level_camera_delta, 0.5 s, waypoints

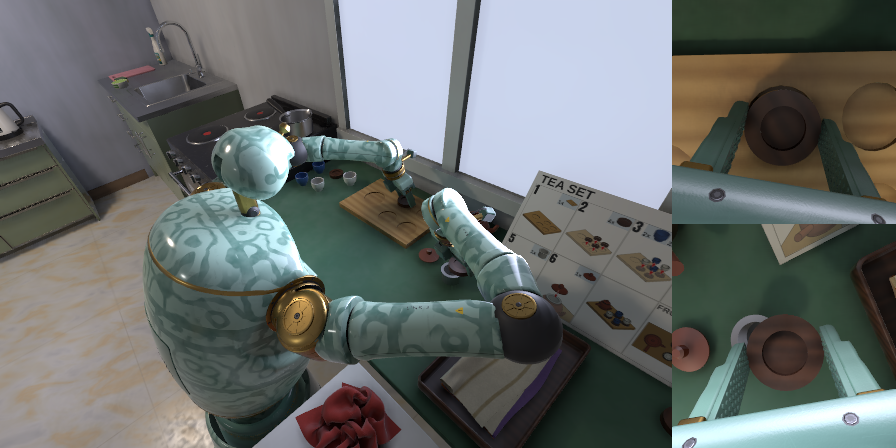R 235 635 577, 31 94 16, 44 1 -90, 58. L 160 696 944, 31 94 13, 42 -1 -91, 57. Base. Camera 1519, -8 64 77, 99 12 0

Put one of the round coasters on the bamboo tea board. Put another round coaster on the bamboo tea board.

R500500500500500500490 L500506499500500500490 B500500500
